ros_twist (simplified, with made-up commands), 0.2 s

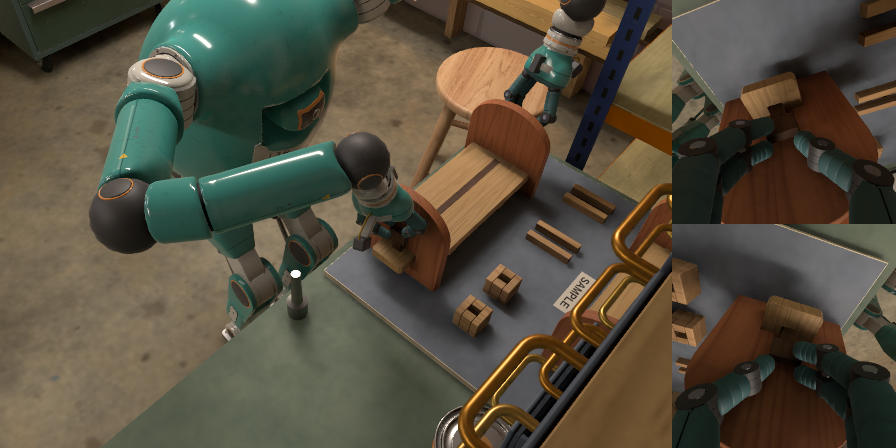R 490 -93 987, -1 41 -91, -93 -34 -14, 15, tips 0 -17 146, 12 16 146, -12 16 146. L 482 256 987, 2 -41 -91, 95 -28 15, 17, tips 0 17 145, 12 -17 147, -12 -17 147. Base. Camera 881 -626 1767, -45 46 -76, 70 71 2

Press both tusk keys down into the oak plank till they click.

right_twist: {linear: {x: -0.001, y: -0.003, z: -0.010}, angular: {x: 0.00, y: 0.00, z: 0.00}}
right_gripper: {position: 0.016}
right_thumb: {thumb_x: 0.000, thumb_y: 0.000, thumb_z: 0.000}
right_index: {index_x: 0.000, index_y: 0.000, index_z: 0.000}
right_middle: {middle_x: 0.000, middle_y: 0.000, middle_z: 0.000}
left_twist: {linear: {x: 0.004, y: -0.004, z: -0.016}, angular: {x: 0.00, y: 0.00, z: 0.00}}
left_gripper: {position: 0.017}
left_thumb: {thumb_x: 0.000, thumb_y: 0.000, thumb_z: 0.000}
left_index: {index_x: 0.000, index_y: 0.000, index_z: 0.000}
left_middle: {middle_x: 0.000, middle_y: 0.000, middle_z: 0.000}
cmd_vel: {linear: {x: 0.000, y: 0.000}, angular: {z: 0.00}}
